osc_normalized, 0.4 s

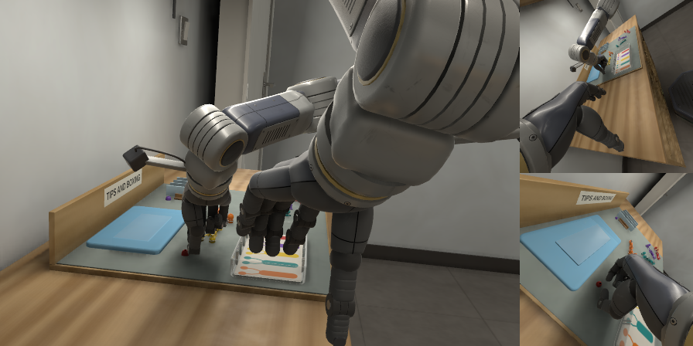R 529 39 20, 1 -4 -100, 26 -96 4, 8, tips 18 31 107, 18 63 108, 7 44 74, -10 40 66, -22 39 59. L 349 394 145, 8 -18 -98, -40 89 -20, 96, tips 15 12 123, 21 -106 124, 4 -106 125, -13 -107 122, -28 -104 102. Base. Camera 358 780 313, 10 -97 -21, -99 -11 8

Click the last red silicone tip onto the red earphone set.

[0.018, 0.003, -0.015, 0.000, 0.000, 0.000, 0.84, 0.000, 0.000, 0.000, 0.000, 0.000, 0.000, 0.000, 0.000, 0.000, 0.000, 0.000, 0.000, 0.000, 0.000, 0.000, 0.000, 0.000, 0.000, 0.000, 0.000, 0.000, -1.00, 0.000, 0.000, 0.000, 0.000, 0.000, 0.000, 0.000, 0.000, 0.000, 0.000, 0.000, 0.000, 0.000, 0.000, 0.000, 0.000, 0.000, 0.000]
